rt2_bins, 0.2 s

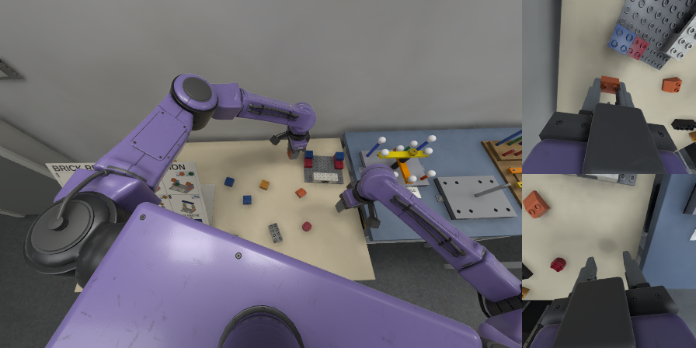R 401 -191 82, 0 0 -100, 56 -83 0, 50. L 553 49 69, 0 0 -100, -85 -53 0, 30. Base. Head 20 64. Camera 108 21 758, 41 15 -90, 34 -94 0

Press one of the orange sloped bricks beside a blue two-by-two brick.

0 128 128 128 128 128 128 119 128 117 132 129 127 177 254 128 128 128 128 128
